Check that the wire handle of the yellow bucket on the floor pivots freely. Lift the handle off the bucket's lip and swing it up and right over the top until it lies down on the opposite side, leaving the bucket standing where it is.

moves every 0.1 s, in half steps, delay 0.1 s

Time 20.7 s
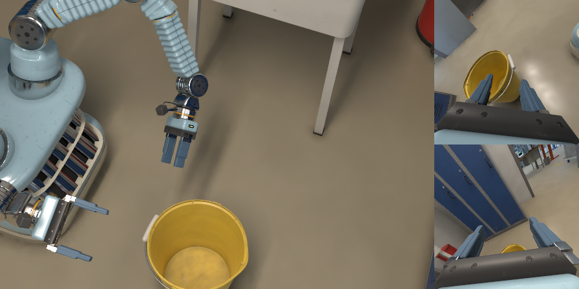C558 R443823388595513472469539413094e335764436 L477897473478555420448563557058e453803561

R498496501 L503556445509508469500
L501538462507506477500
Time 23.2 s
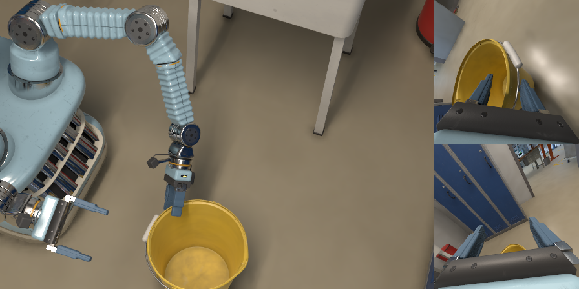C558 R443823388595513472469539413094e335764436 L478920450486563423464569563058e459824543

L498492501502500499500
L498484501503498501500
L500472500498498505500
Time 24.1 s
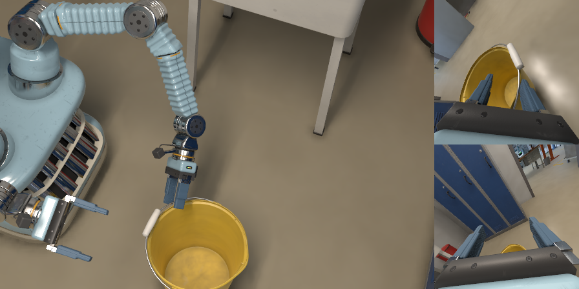C558 R443823388595513472469539413094e335764436 L479908450482555418452567556058e458819545

L529450495489484528490
L534452492492482529500
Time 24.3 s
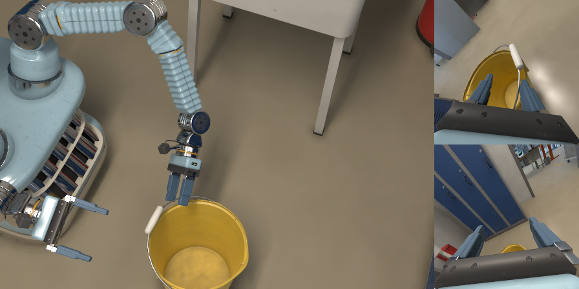C558 R443823388595513472469539413094e335764436 L481903450480550416444565552058e458819546

L538458491494480529488
L542464486497478530500
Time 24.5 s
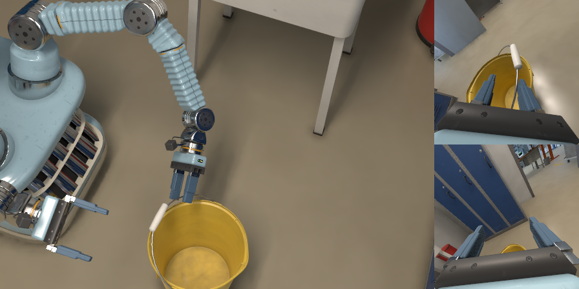C558 R443823388595513472469539413094e335764436 L485899449481546413434560546048e458818546

L545468483500476531489
L548474479504474531500
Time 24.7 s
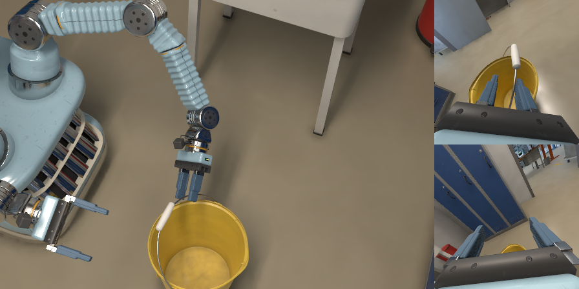C558 R443823388595513472469539413094e335764436 L489895448482543411425553540038e458818546

L549480478506476530489
L546486480506478526500
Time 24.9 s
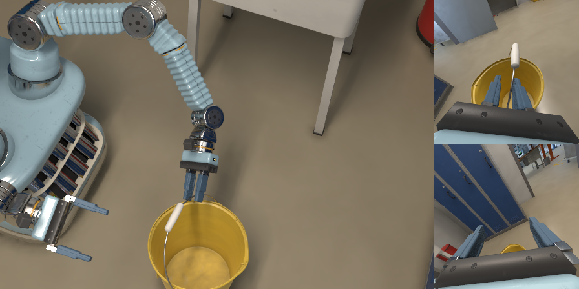C558 R443823388595513472469539413094e335764436 L494893446485542411417543534027e458818543

L540490483506482522500
L524492490504488513500
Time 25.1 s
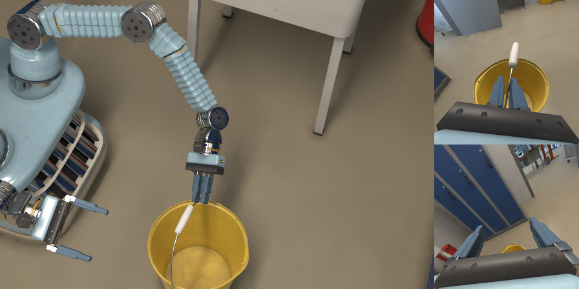C558 R443823388595513472469539413094e335764436 L498892443488543411411534529016e458819540

hold
hold
